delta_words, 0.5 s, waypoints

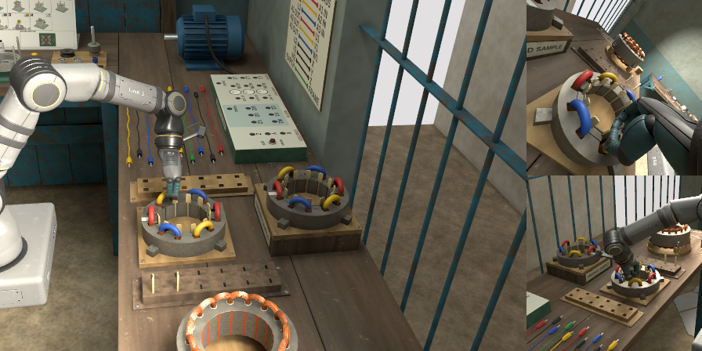R -152 771 1109, 1 100 0, 9 0 -100, 0, tips 14 35 87, 16 43 88, 5 36 57. Base. Camera 1637, 4 53 85, 100 -7 0

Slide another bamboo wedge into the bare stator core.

R right 2 up 34 near 15 ccw 7 tipleft 1 open 5t500492504i499509503m500500505 B500500500
